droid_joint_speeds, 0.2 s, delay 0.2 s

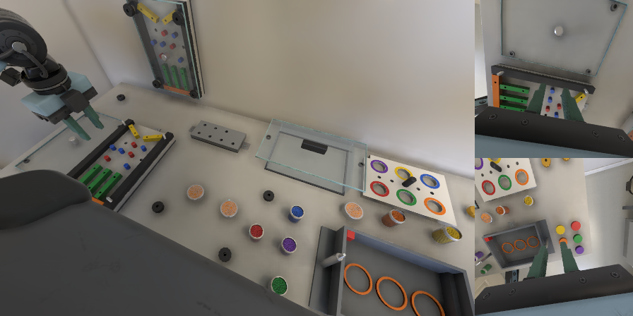R joints 131 79 -75 128 106 -107 51, 373 -367 182, 0 0 -100, 0 -100 0, 26. L joints 110 95 -74 116 -88 92 113, 378 500 85, 0 0 -100, 100 2 0, 32. Torso joints 318. Base. Camera 209 29 429, 55 24 -80, 40 -91 0

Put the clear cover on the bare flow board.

[0.00, 0.00, 0.00, 0.00, 0.00, 0.00, 0.00, 0.76, -0.14, 0.12, -0.03, -0.50, -0.01, -0.14, -0.62, 0.71, 0.000, 0.000, 0.000, 0.00]
